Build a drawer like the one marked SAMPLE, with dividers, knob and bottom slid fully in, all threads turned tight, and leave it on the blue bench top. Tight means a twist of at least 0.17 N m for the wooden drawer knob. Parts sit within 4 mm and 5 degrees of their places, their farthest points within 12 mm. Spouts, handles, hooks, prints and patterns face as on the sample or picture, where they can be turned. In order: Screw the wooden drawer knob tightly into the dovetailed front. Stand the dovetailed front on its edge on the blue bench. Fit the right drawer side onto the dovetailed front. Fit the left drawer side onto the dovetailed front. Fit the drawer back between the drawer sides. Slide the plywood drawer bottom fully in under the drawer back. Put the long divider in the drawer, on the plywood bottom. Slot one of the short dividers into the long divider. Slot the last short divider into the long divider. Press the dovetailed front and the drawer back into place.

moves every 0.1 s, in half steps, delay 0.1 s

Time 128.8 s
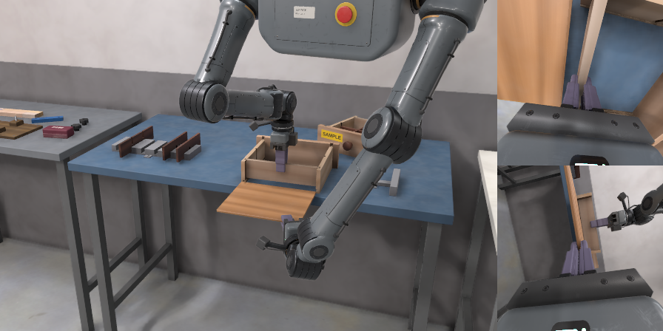C522 R524664555489499599500400499005e571584493 L525653616501600500532500595011e473579544

hold
R503498501
R503498503
R504498505
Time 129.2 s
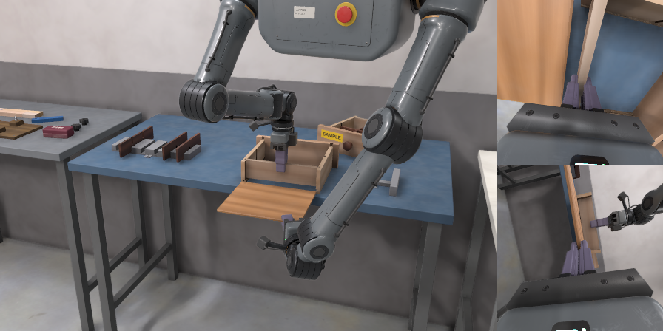C522 R525664555489499599500400499005e571584492 L526653616501600500533500595011e473579544

R505498509
R506498513
R507498515502498499500
R507498517
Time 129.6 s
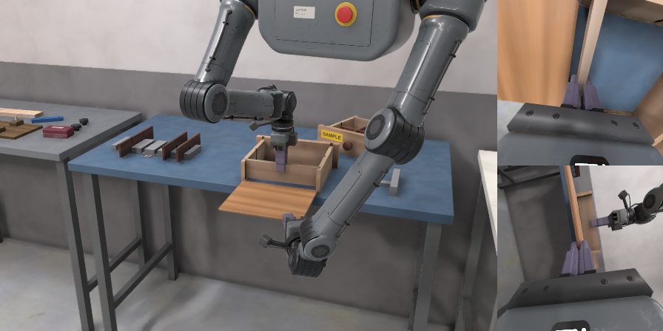C522 R526664558488499599500400499005e573584492 L525653616501600500532500595011e473578544

R509498520
R510498532
R515498546
R520498556 L497504499
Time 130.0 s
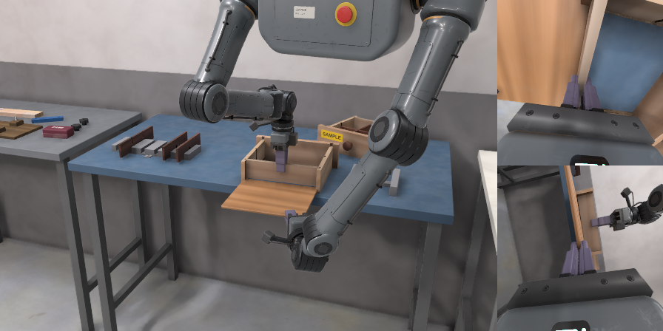C522 R528664565488499599500400499005e575585492 L525653616501600500533500595011e473578544

R522498560
R522498562
R523498564
R523498564
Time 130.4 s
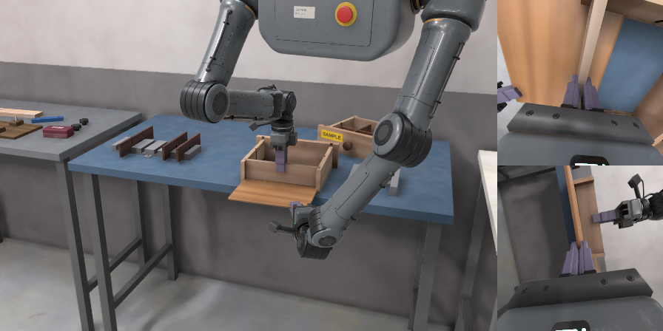C522 R533664579488499599500400499005e578588495 L525653616501600500532500595011e473578544

R522498562
R522498560
R520498556
R515498541
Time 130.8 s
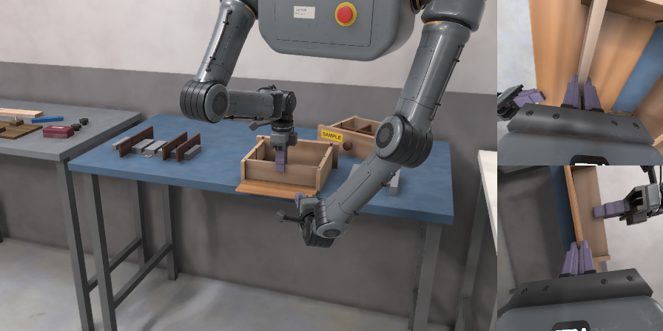C522 R538664593488499599500400499005e580590500 L525653616501600500533500594011e473578544

R510498524
R504498511
R501498504
hold
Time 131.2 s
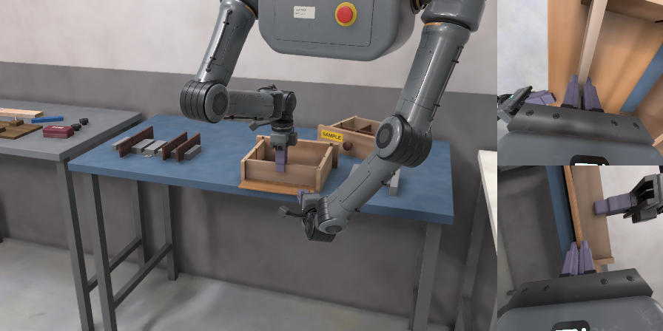C522 R539664597488499599500400499005e580591502 L525653616501600500533500595011e473578544

hold
hold
hold
hold
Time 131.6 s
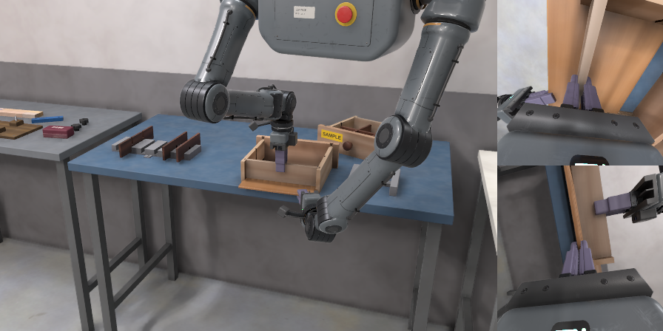C522 R539664597488499599500400499005e580591502 L525653616501600500532500595011e473578544

hold
hold
hold
hold
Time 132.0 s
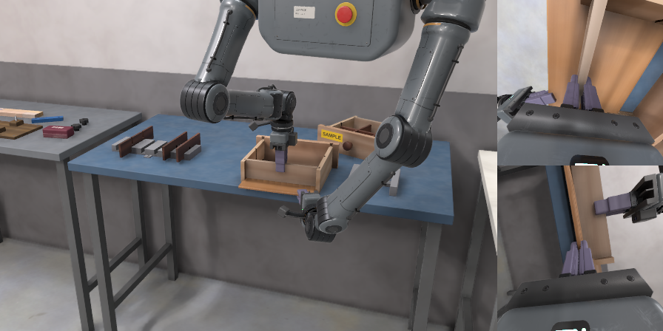C522 R539664597488499599500400499005e580591502 L525653616501600500532500595011e473578544

hold
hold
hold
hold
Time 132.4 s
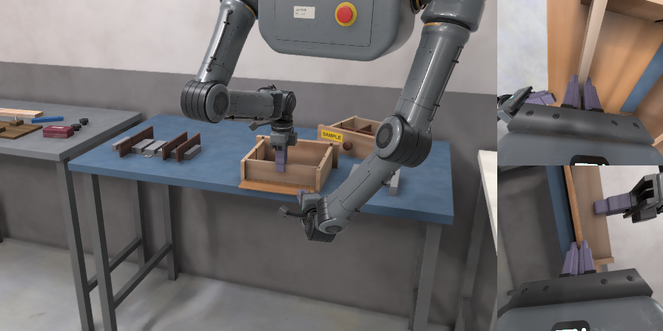C522 R539664597488499599500400499005e580591502 L525653616501600500533500595011e473578544

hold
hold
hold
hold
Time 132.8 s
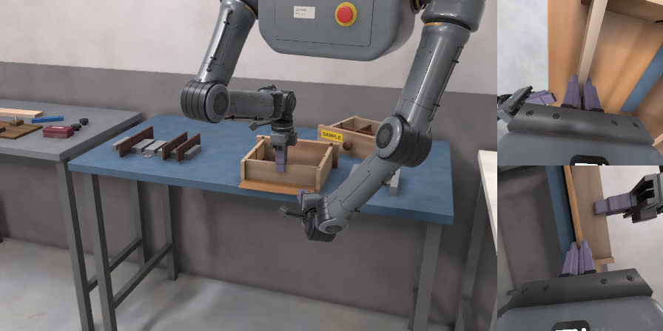C522 R539664597488499599500400499005e580591502 L525653616501600500532500595011e473578544

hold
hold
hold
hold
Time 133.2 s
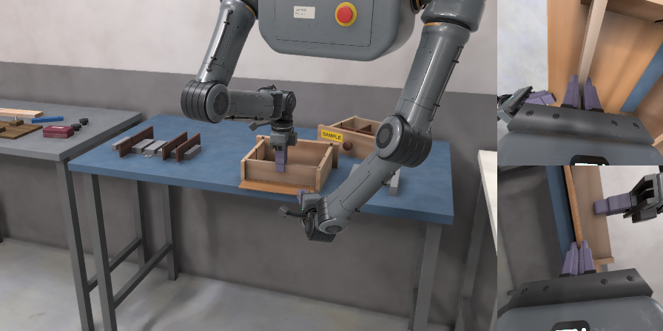C522 R539664597488499599500400499005e580591502 L525653616501600500532500595011e474578544

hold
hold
R500498500500500500515
R500498500
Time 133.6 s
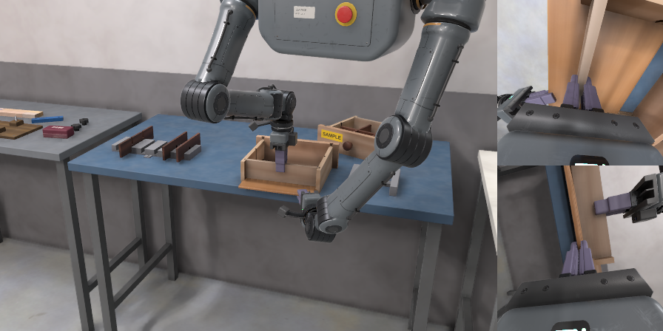C522 R539664597488500599500400500005e580591502 L525653616501600500533500595011e474578543

hold
hold
hold
hold
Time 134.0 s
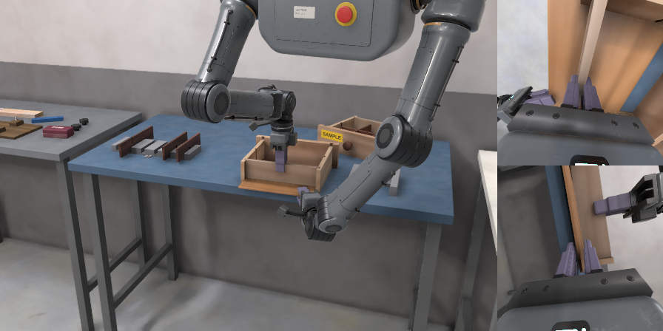C522 R539663597488500599500400500020e580591502 L525653616501600500533500595011e474578543

R500500494
R496500482
R487502473498500501500
R476502470496498499500e498496488
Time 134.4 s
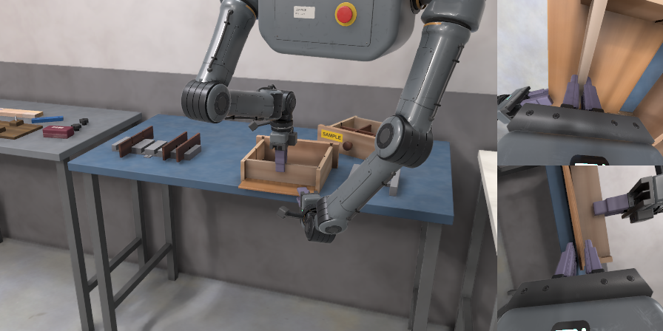C522 R538664593488500599500400500020e580590500 L525653616501600500532500595011e474578544

R464500478491492497500e503496484
R453498498484488497500e507496483
R445498511480484496500
R440498517479482494500
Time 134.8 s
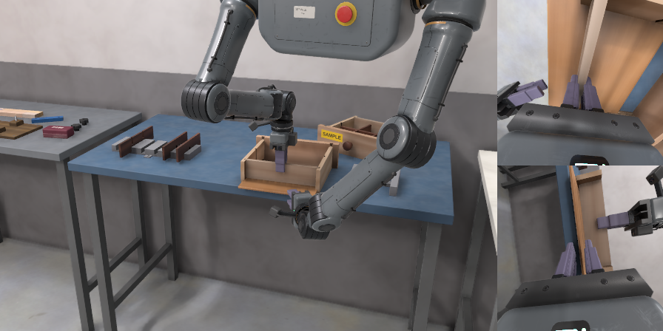C522 R528663592479511597497401511020e581589497 L525653616501600500532500595011e474578543

R446498515480484496500
R458498512484488497500
R473498507491490497500
R488500502
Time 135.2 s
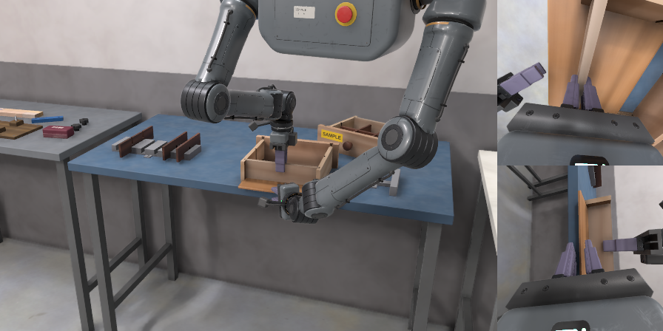C522 R518663595470523593492403522020e581589497 L525653616501600500533500595011e474578543

R498502501498500501500
R500500500
R500500500500500500480
hold
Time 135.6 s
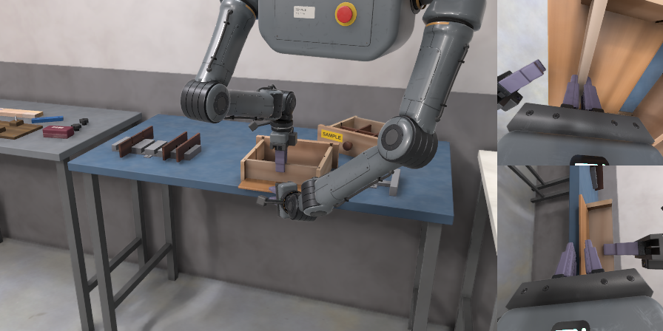C522 R518663595470524592492403523020e581589497 L525653616501600500533500595011e474578544

hold
hold
hold
hold
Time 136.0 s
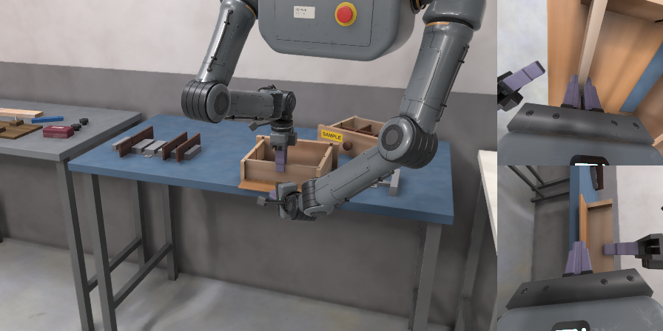C522 R518663595470524592492403522000e581589497 L525653616501600500532500595011e474578544

R500500500
R502500508
R507500517
R511500528
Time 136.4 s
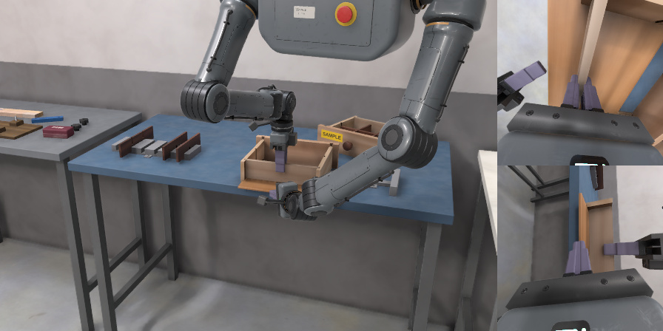C522 R519663597470524592492403522000e581590498 L525653616501600500532500595011e473578544

R512500538
R515498546
R517500545
R513500534
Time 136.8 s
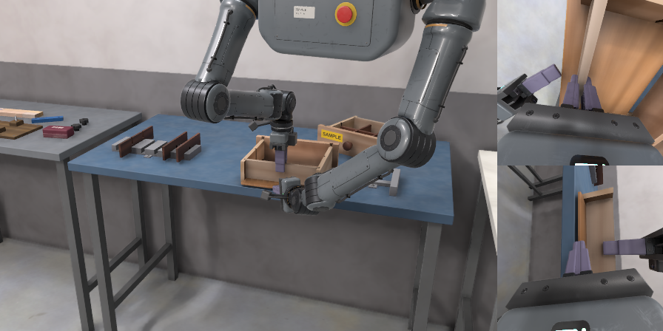C522 R522663606470524592492403522000e582591503 L525653616501600500532500595011e473578544

R509500529
R509500529
R511502528
R511502520
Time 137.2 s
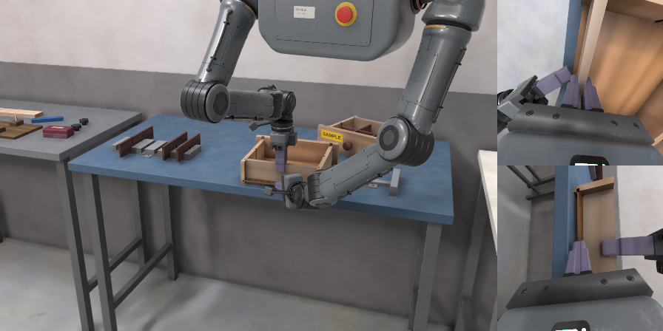C522 R523663612469524592493403522000e583592506 L525653617501600501532499595011e474579544

R507502510
R503502495
R500502487
hold
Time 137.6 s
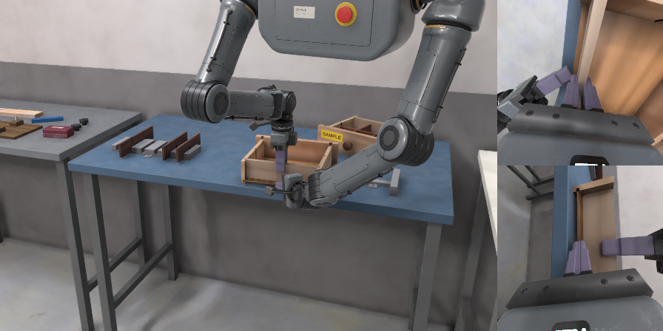C522 R523663611470523592493403522000e583592505 L525653616501600501532499595011e473578544

R501502496
hold
hold
hold
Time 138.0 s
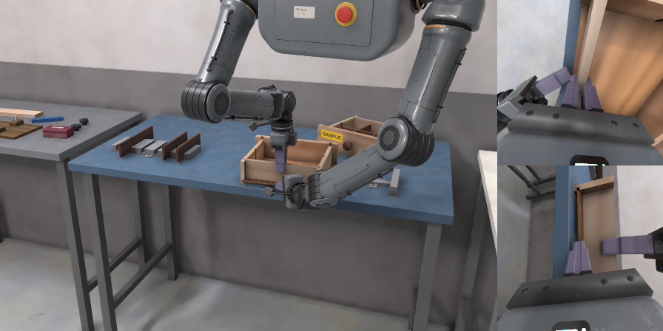C522 R524663610470523592492403522000e583592505 L525653616501600500532500595011e474578544

hold
hold
hold
hold
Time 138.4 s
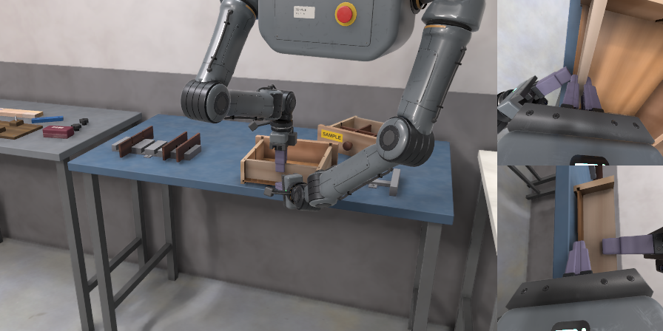C522 R523663610470523592492403522000e583592505 L525653616501600500532500595011e474578544

L501504497501502502522
hold
hold
hold
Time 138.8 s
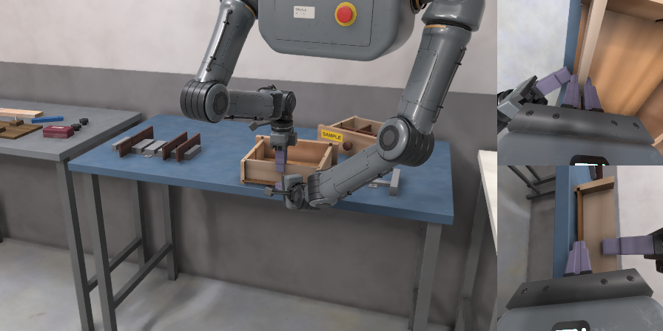C522 R523663610470523593492403522000e583592505 L525653616501600500533500595014e473578544

hold
hold
R498498501 L501496502
R500498494 L500486500500498500500
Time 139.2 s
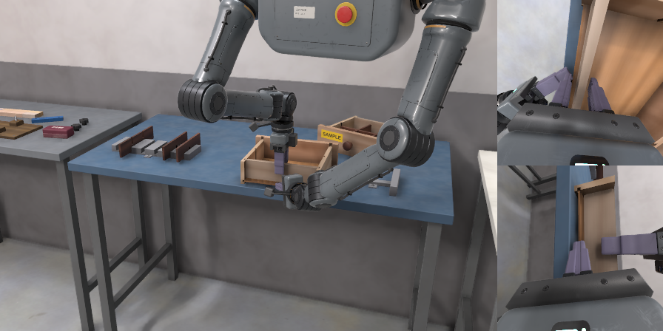C522 R524663610470524592492403522000e583592505 L525653616500600500533500594033e472578545

R505496484 L499476503500496500500
R511492469 L496464506500494500500
R518488458498500501500 L488456516500490500500
R529486453494500500500 L475458533501486502500e520508498
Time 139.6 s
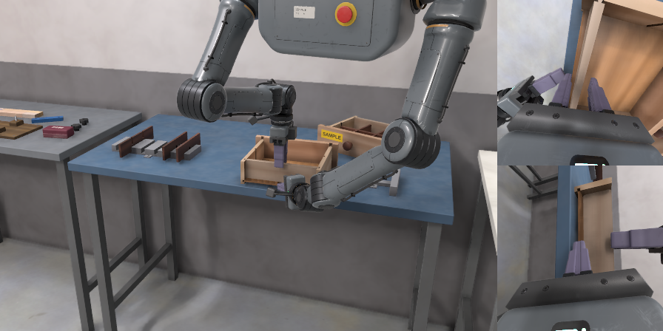C522 R526661604470524592493403523000e586591498 L524646618500600500528500596033e473578543

R543486450487500498536e544488435 L462470552501484504500e535516503
R557484454478502497500e551482429 L447484570503482503500e557526509
R569482454471502495500e550476427 L439494577503478503500e567534518
R576480456467502494500e551472431 L430496577501476504500e560536535
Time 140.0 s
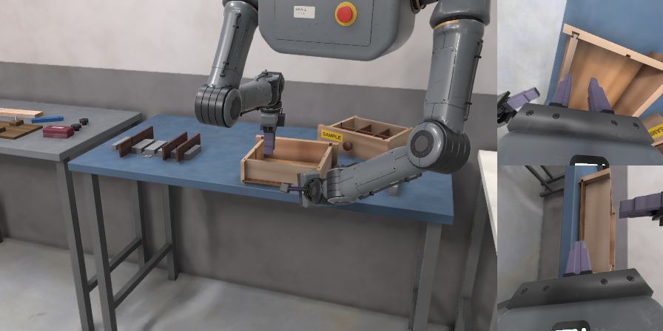C522 R538658593472540587490408539008e596587482 L513641632498600502514499599033e485583545

R579480458465504495500e548470440 L427494578501476504500e548536550
R581480459465504495500 L422492578503476503500
R581480457464504493500 L419492575503476503500
R583480457462506493500 L418492571503474503500
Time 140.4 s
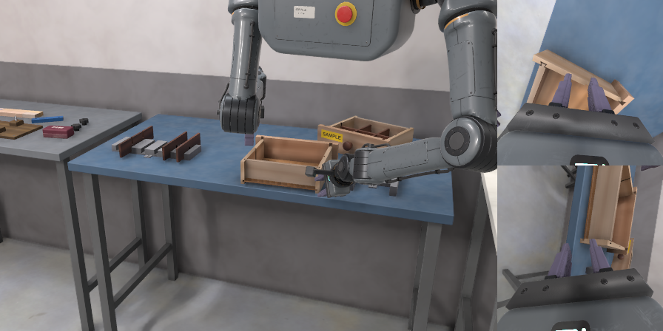C522 R556653583476564573487423563036e606580470 L496640648496600502495498600033e496591557

R581480457462506493500 L415490569503472503500
R582478455463504491500 L414488566503472501500
R582478455463506491500e540480481 L415486563503472501500
R582480455463506491500 L415486561503472501500
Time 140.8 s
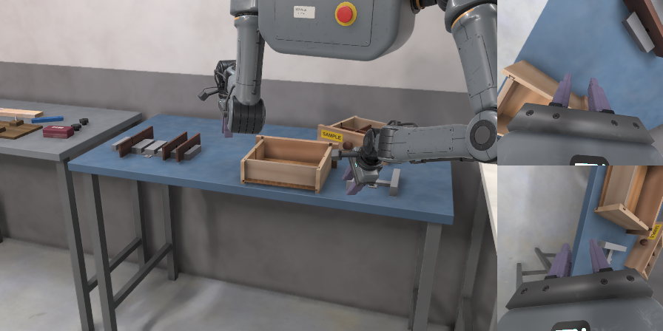C522 R575648573483583552487445583036e615575464 L477637663495600503474496596033e497595574

R582480455463506491500 L412486560500472500500
R584478454463506491500 L412484558500472500500
R579478458466506492500 L412482554502472499500
R570480463470506491500 L422484544502474499500
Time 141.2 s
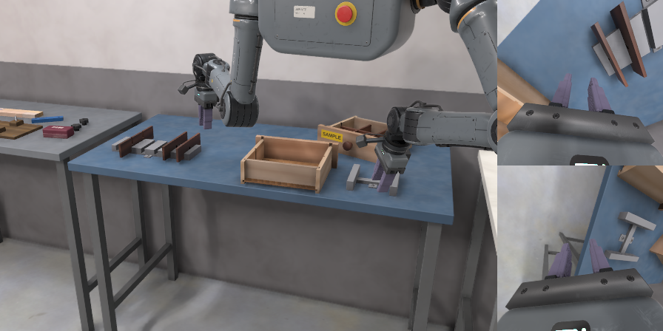C522 R593642563490595529488470595036e619571461 L458634676496600502454496588033e492595592

R564482465472506490500 L429486540503476501500
R564484465472506492500 L427486540500476500500
R561484461472506492500e349512534 L415482544500472500500
R551486469477504493500e421514536 L408478548502470499500
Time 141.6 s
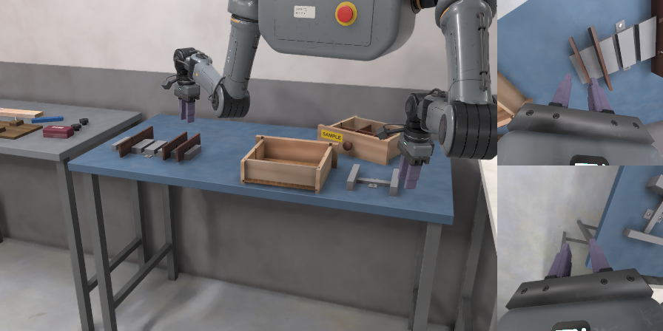C522 R606638554497600509491491599036e588572463 L440630685496600502437496577033e484592607

R540490481484502495500e472512524 L410480546501470497500
R522496489491502497500e492508513 L409482544499470498500
Re502506506 L405478543500468500500
Re504504501 L406478541502468499500
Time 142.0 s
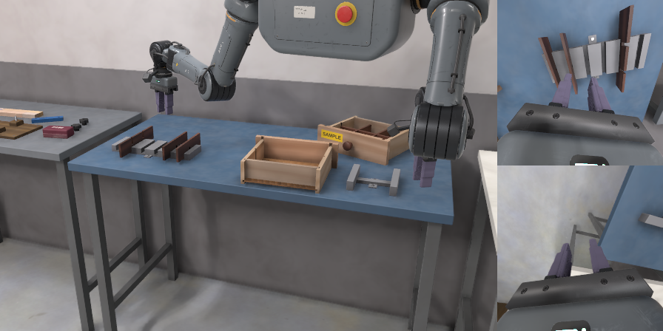C522 R612636551500600500492500600036e584574466 L420626696498600501420498560033e473582623

Re504502501 L408478540501468497500
Re503500501 L412478539499470498500
Re503500501 L421480534499474498500
Re503500501 L439486526500480500500
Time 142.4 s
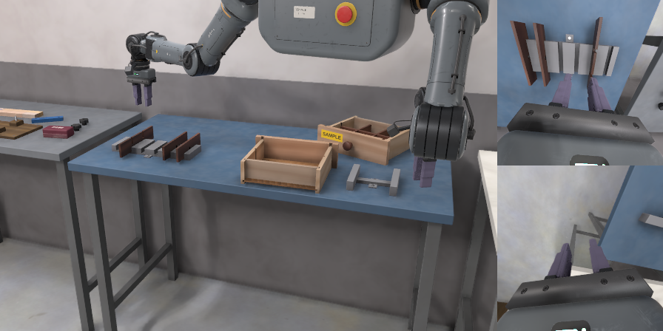C522 R612636551500600501492499600036e584574466 L400621704500600500408500540033e461564638

Re502500499 L459490517500488500500
L480496509500494500500
L492498502
hold
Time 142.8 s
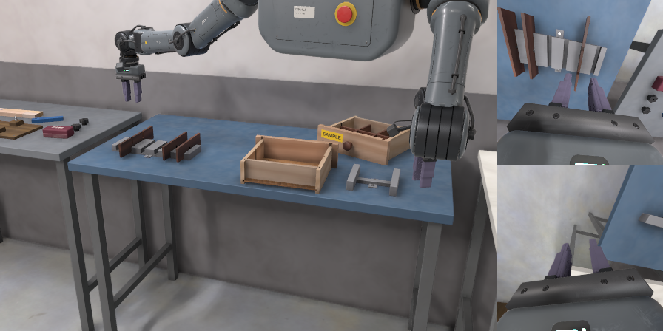C522 R612637551500600501492500600036e585574466 L394620706500600500406500534033e457555643

L500502500
hold
hold
R500502500 L500502500
R500512500e500514500 L500514500e503514501
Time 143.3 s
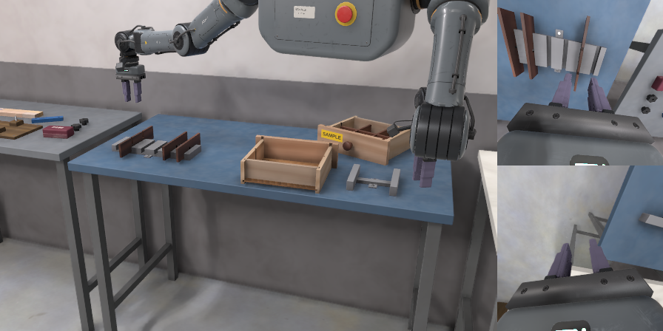C522 R612637551500600500492500600036e585574466 L394620706500600500406500534033e457555643

R500528500e498530501 L500528500e503530501
R500540500e501540502 L502540499e503540501
R500548500e506542500 L500548500e501538502
R500552500e508542499 L500552500e501538502
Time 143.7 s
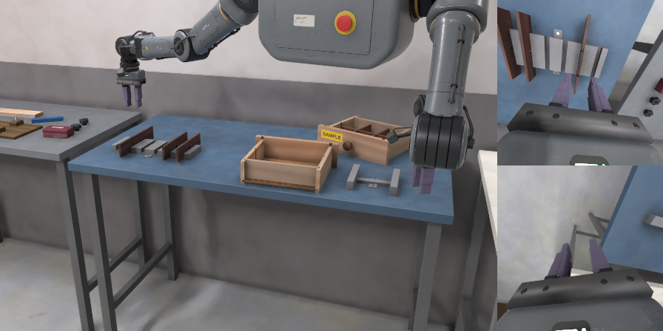C522 R612644551500600500492500600036e586582466 L395627706500600500406500534033e457563643

R500544500e502540499 L500544500e500540500
R500538500e498540501 L500538500e500542500
R500540500e498542501 L498540501e500542500
R500542500e498542501 L500542500e500544500
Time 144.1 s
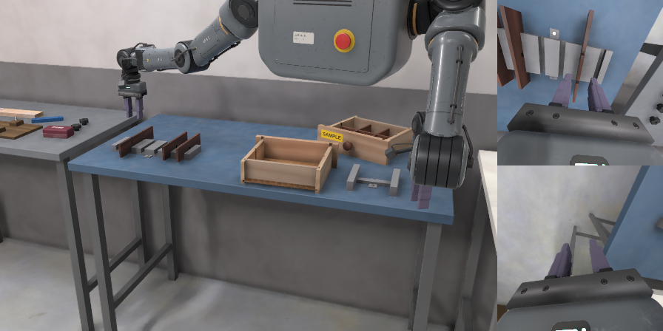C522 R612654551500600500492500600036e586591466 L394637706500600500406500534033e457572643

R500542500e501542502 L500542500e502542499
R500540500e500540500 L500540500e500542500
R500538500e498542501 L500538500e502542499
R500530500e492540502 L500530500e502544499
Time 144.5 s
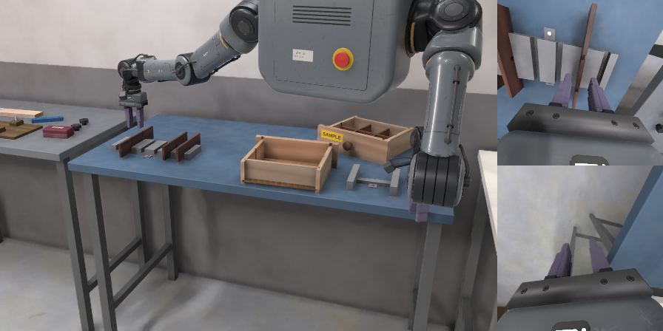C522 R612663551500600500492500600036e586600466 L394647706500600500406500534033e457581643

R500518500e492528502 L500518500e502532499
Re496510501
R500500500e503500501
Re503500501
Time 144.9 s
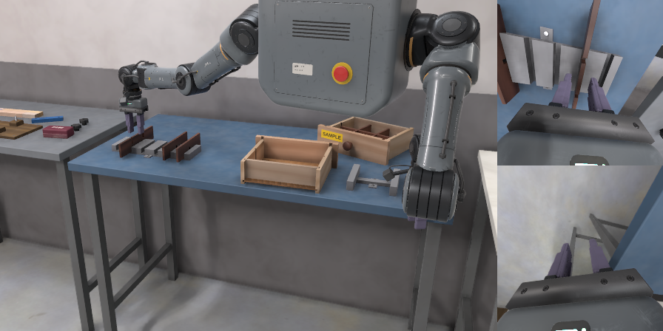C522 R612667551500600500492500600036e584604466 L394650706500600500406500534033e457585643

Re503500501
hold
L500504500
L501510502
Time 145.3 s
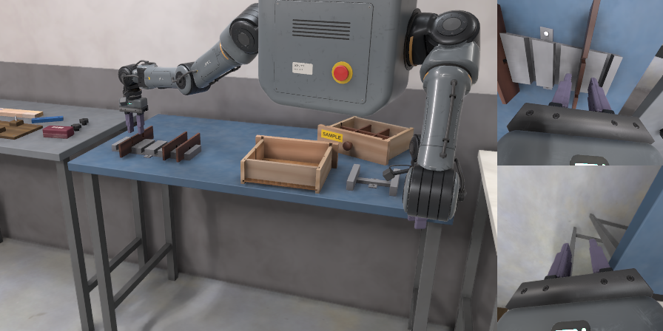C522 R612667551500600500492500600036e585604466 L394650706500600500406500534033e457585643

L501520502
L500530500
L500530500
L501524502501498502500
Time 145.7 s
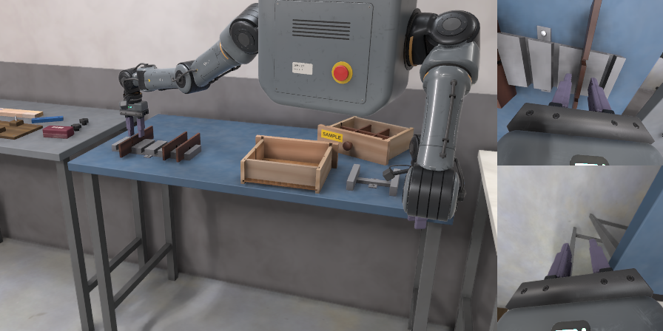C522 R612667551500600501492500600036e584604466 L395655706500600500406500534033e456583644

L501514502
L500506500500500500500
hold
hold
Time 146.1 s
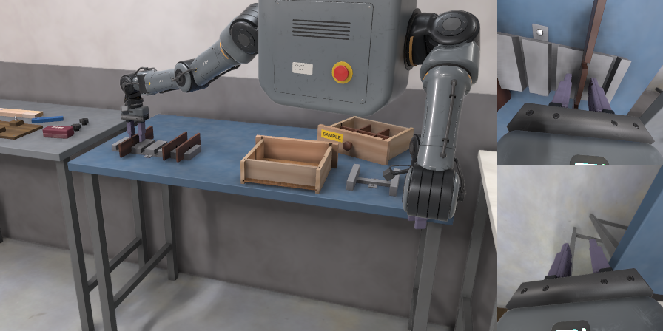C522 R612667551500600500492500600036e584604466 L395658707500600500406500534033e456583644

L500502500500500500467
L502502499
hold
L500500500
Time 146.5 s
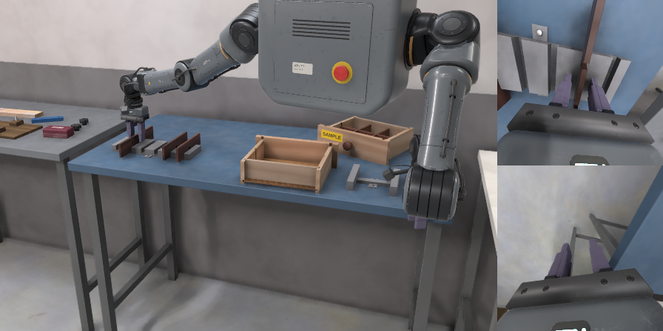C522 R612667551500600500492500600036e584604466 L395658707500600500406500534033e456583644

hold
hold
hold
hold
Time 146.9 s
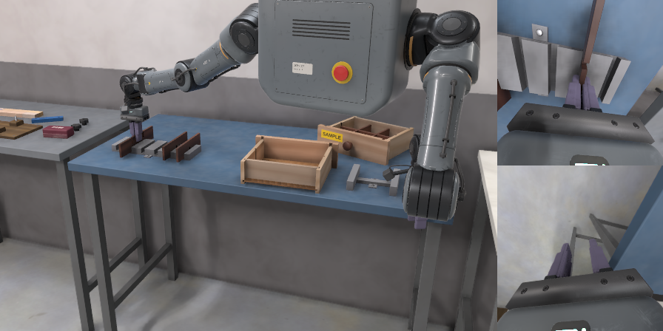C522 R612667551500600500492500600036e584604466 L395658707500600500406500534007e456583644

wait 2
R500498500e501500502 L500498500
R500492500e501494502 L500492500e500492500
R500482500e501482502 L500482500e500482500
R500472500e502472499 L500470500e500470500
R500464500e500464500 L500464500e500464500
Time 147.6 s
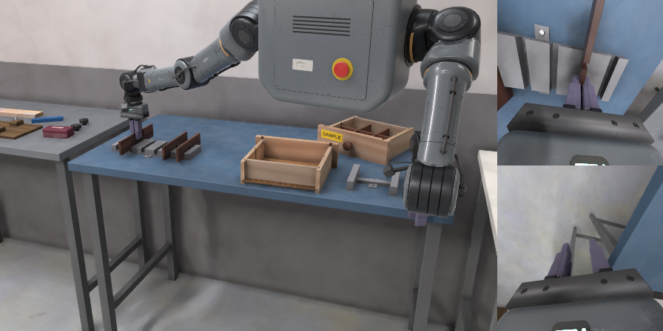C522 R612663551500600500492500600036e584600466 L395654707500600500406500534007e456579644

R500456500e498460501 L500456500e501464497
R500452500e494460502 L500450500e501466497
R500456500e497462503 L500456500e502464499
R500462500e501462502 L500462500e500462500
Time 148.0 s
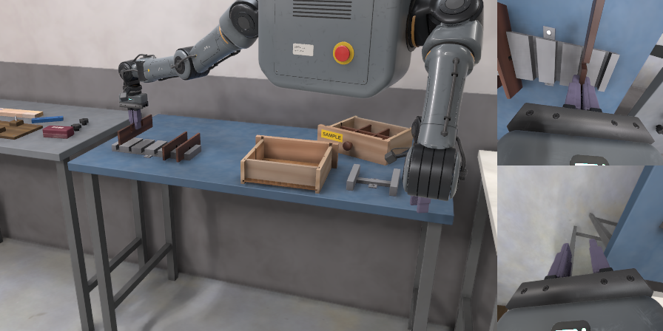C522 R612652551500600500492500600036e583591466 L395644707500600500406500534007e457571644

R500462500e503462501 L500462500e500460500
R500460500e501462502 L500458500e500460500
R498460501e501462502 L500456500e500462500
R500462500e500462500 L500460500e500460500
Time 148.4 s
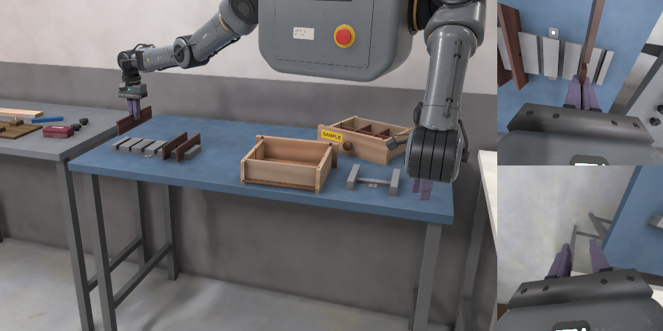C522 R612643551500600500492500600036e583582466 L395634707500600500406500534007e457563644

R500464500e503462501 L500464500e498460501
R500462500e500462500 L500462500e500460500
R500462500e500462500 L498462501e500460500
R500464500e502462499 L500464500e500462500
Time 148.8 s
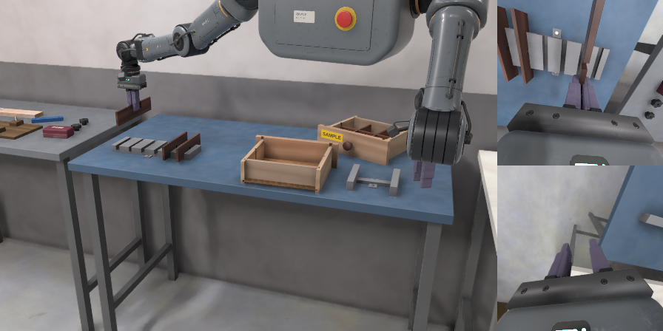C522 R612635551500600500492500600036e583574466 L395626707500600500406500534007e457554644

R500462500e503462501 L500462500e499462498
R500460500e501460502 L500460500e500462500
R500460500e498462501 L500458500e500460500
R500462500e500462500 L500460500e500462500
